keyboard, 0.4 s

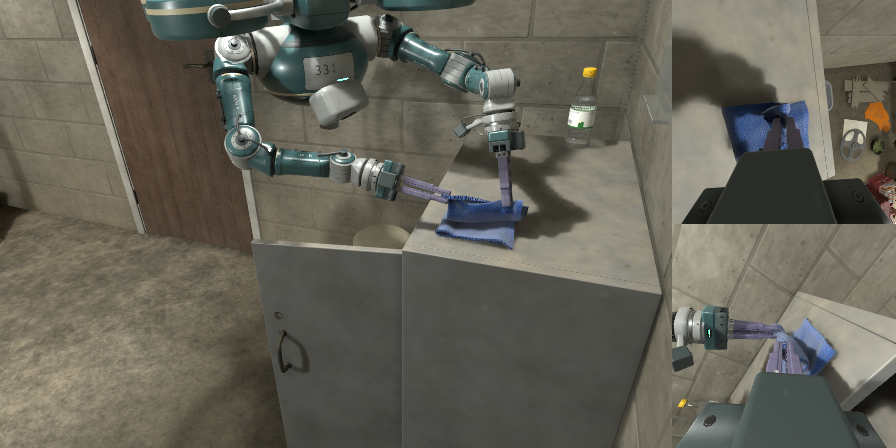R 193 459 908, 90 18 -40, -33 87 -36, 4. L 316 463 882, 6 92 -39, -45 -33 -83, 7. Camera 1435, -3 49 87, 100 7 0

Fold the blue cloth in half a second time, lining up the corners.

R> d11 r21 w27 k14 q3 j4 x4 L> d8 r14 w20 i2 x2
